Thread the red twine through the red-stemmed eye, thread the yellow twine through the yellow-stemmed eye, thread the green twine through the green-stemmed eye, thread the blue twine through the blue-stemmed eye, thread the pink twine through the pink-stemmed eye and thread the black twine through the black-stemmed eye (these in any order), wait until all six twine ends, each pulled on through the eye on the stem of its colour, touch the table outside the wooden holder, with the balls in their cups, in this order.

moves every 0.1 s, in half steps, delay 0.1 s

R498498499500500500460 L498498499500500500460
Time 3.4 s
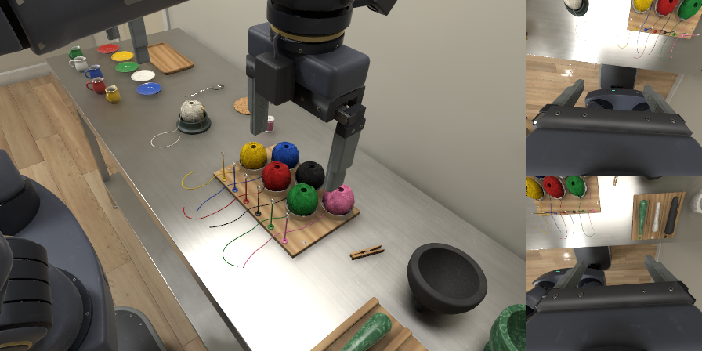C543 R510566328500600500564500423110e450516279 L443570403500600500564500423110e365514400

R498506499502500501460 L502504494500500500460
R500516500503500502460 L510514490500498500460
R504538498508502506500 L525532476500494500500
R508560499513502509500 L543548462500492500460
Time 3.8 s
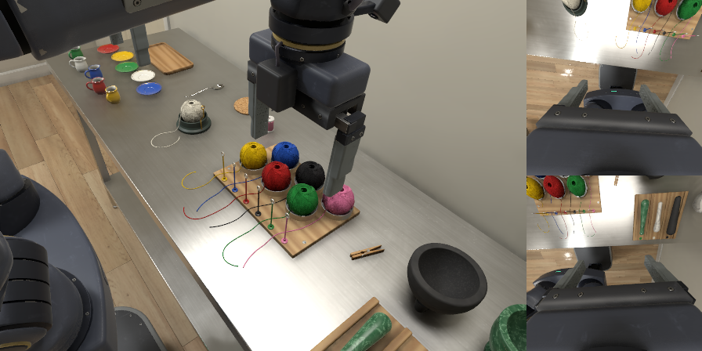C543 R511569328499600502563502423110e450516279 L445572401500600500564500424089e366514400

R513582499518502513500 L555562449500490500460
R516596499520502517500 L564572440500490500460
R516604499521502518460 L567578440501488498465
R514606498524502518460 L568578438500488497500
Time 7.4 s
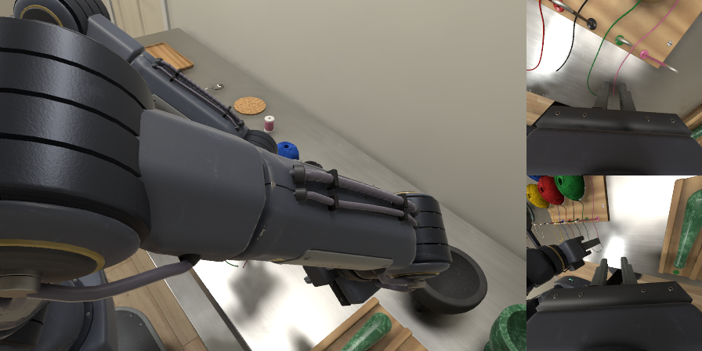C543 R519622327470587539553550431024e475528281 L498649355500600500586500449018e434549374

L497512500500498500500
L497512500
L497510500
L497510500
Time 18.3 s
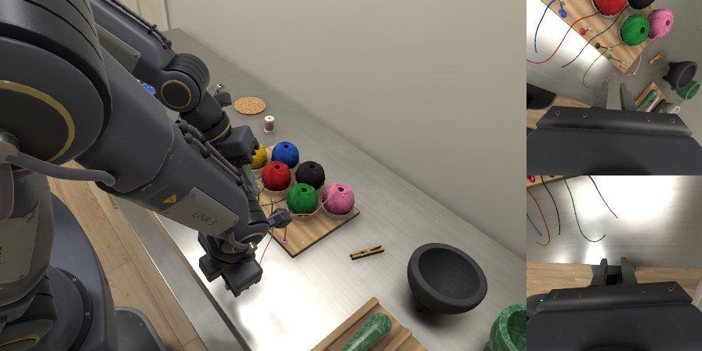C543 R488643336487597522559525424024e468521291 L497621365541591492588459478021e408523380

R576436471513500517500 L485512487502464514500
R593448472515500513500 L485514484502464514500
R597454472515500513500 L486512485501466513500e510512460
R592458473515500511500 L483512485498466513500e511512468
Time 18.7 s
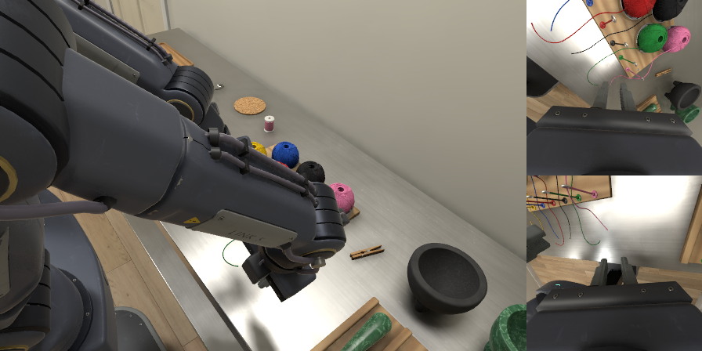C543 R504630330477592531556539427024e466521285 L494624362532595503595468501021e410525367

R584462477513500509500 L484512488497466515500
R563470482511500508500 L483512485497466515500
R541480488508500506500 L485512487496466512500
R520488493 L483512485495464514500
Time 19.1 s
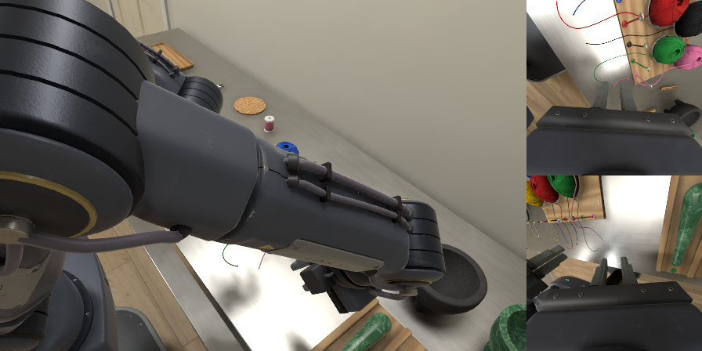C543 R520623325470587539553549431024e474526285 L491627359521598507594478525021e412528361

R506494499 L483512485493466512500
L483514485493466512500
L485516487493466512500
L485518487492466511500
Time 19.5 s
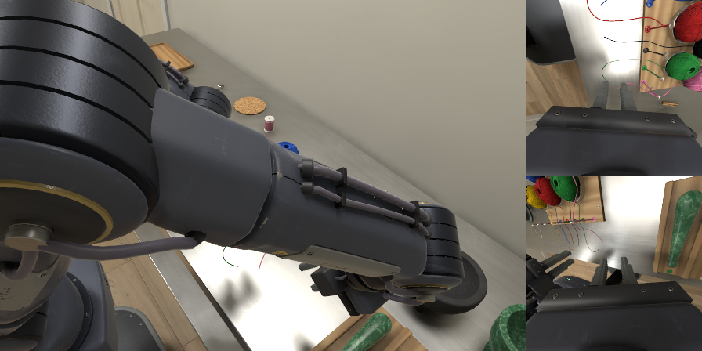C543 R522622325470587540553550431024e476527285 L489630356511599507587487548021e415531357

L485520487490466510500
L485524489491470508500
L489526492494476508500
L492528491494482505500
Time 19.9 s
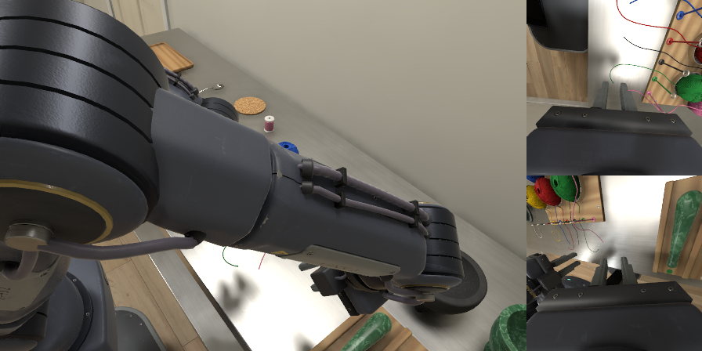C543 R522622325470587540553550431024e476527285 L486635354502600502574497567021e418534355

L493528492495488504500
L494530498497494500500
L496530499500498500500
L497530500
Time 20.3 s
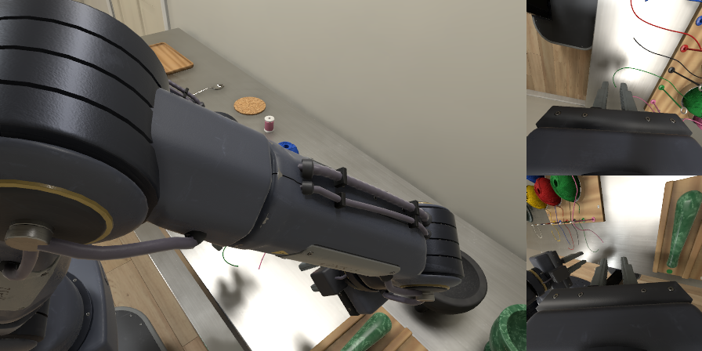C543 R522622325470587540553550431024e476527285 L485641353500600500569500573021e421537355

L498526499
L497522500
L497518500
L499514502
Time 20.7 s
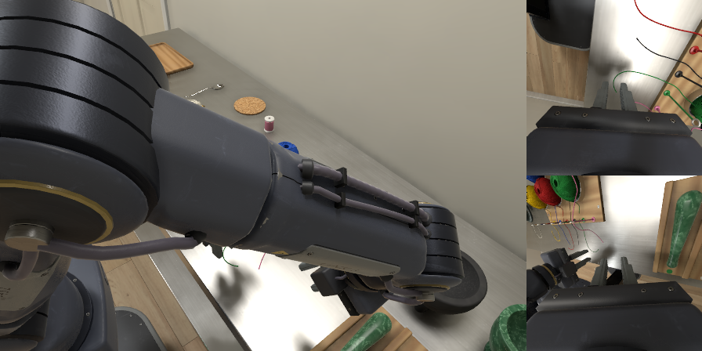C543 R522622325470587540553550431024e476527285 L485646353500600500569500573021e423539354

L497508500
L497504500
hold
hold
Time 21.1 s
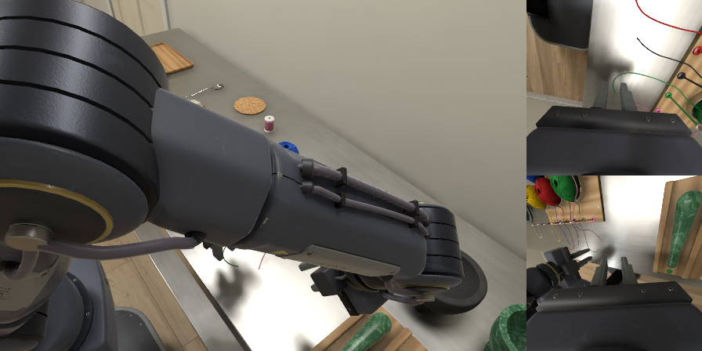C543 R522622325470587540553550431024e476527285 L486648353500600500569500573021e424540354

hold
L497506500
L498516499500498500500
L498524499
L498524499
